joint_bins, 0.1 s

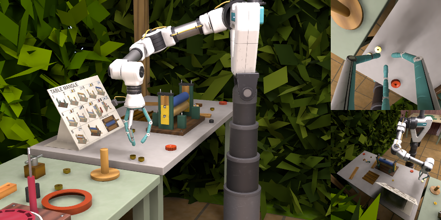R joints 73 13 -98 82 -105 77 -3, 457 75 67, -1 -1 -100, -25 -97 1, 40, tips 0 -26 200, 23 13 200, -23 13 199. Torso joints 475. Base. Camera 300 1874 634, 2 -97 -24, -100 -2 -1

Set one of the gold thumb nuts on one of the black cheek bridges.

126 125 128 122 127 126 126 58 128 128 128 128 128 128 128 128 128 128 128 128 128
